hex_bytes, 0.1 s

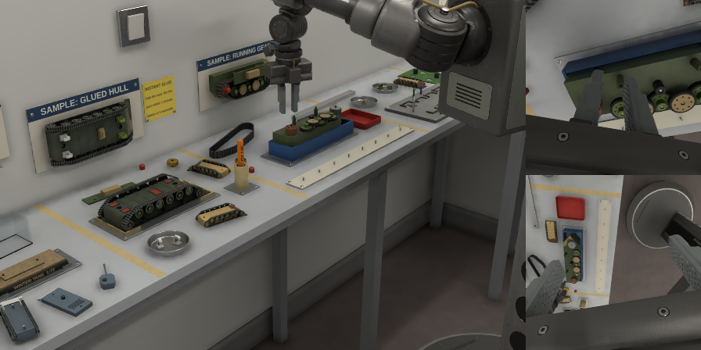R 426 187 1787, 0 100 0, 92 0 -40, 110. L 56 583 1670, 0 100 0, 94 0 35, 22. Base. Camera 694, -1 42 91, 100 2 0

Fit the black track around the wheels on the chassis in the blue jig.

8008008008008008000007F273782B7FE7FE95BCCF800800800
